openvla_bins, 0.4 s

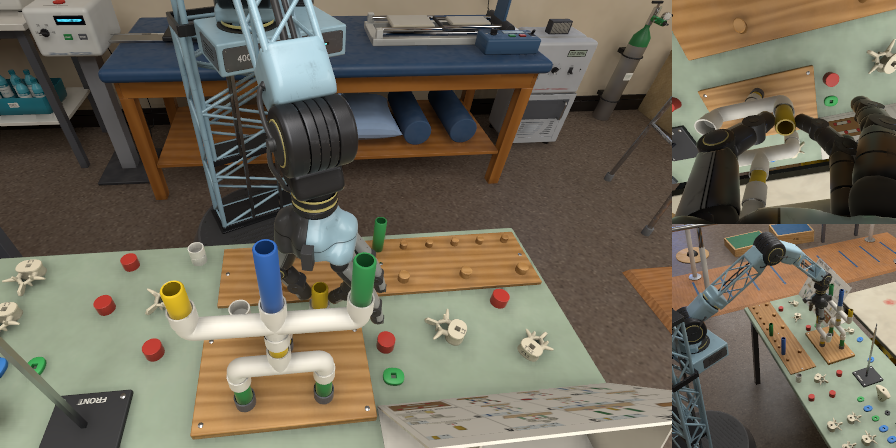R -27 106 642, 0 74 67, 99 10 -11, 25, tips 0 -24 176, 30 95 176, 0 24 178, -30 95 176. Base. Camera 1421, 2 -73 -69

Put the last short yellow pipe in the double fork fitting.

126 102 118 128 125 126 74 128 119 128 128 142 121 128 136 128 128 141 121 128 128 128
